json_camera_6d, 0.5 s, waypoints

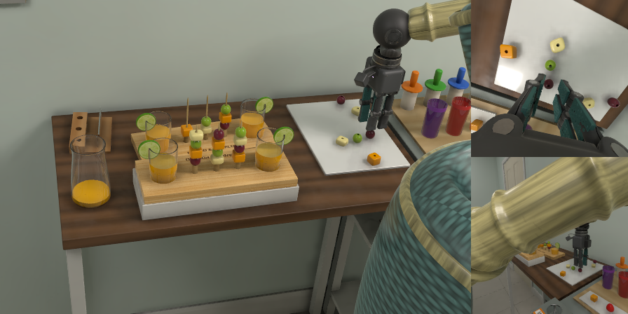R 325 -92 1665, -7 80 59, -34 -57 74, 27. Base. Camera 955, 7 -80 -59
{"arm": {"position": [0.325, -0.092, 1.665], "rotation": [-0.937, 0.149, -0.317, -0.343, -0.575, 0.743], "gripper": 0.027}, "base": [0.000, 0.000, 0.000]}

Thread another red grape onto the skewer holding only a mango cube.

{"arm": {"position": [0.324, -0.087, 1.668], "rotation": [-0.937, 0.150, -0.316, -0.342, -0.575, 0.743], "gripper": 0.027}, "base": [0.000, 0.000, 0.000]}
